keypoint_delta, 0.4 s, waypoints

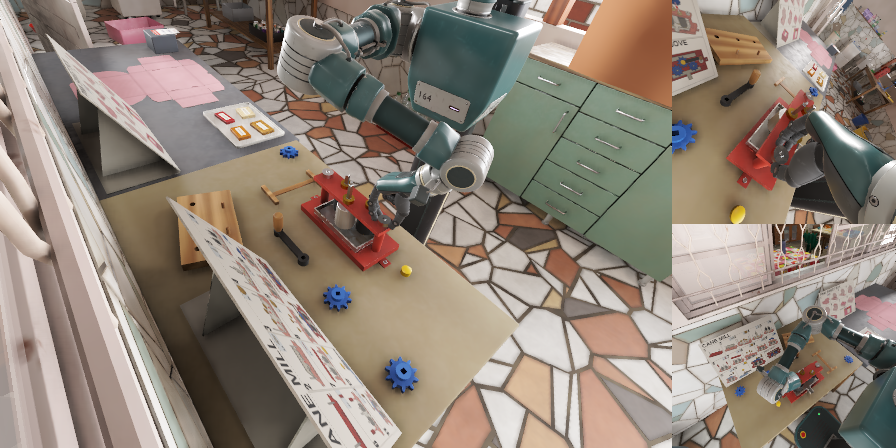R 158 472 500, 0 100 0, -73 -1 68, 24, tips 15 25 125, 24 65 126, 7 65 126, -10 40 66, -22 39 59. Base. Camera 592, 8 71 70, 99 -11 0

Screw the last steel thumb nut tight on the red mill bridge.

R500501500473500504527501495t502522493i498491497m499489494r500500497l501501497 B500500500
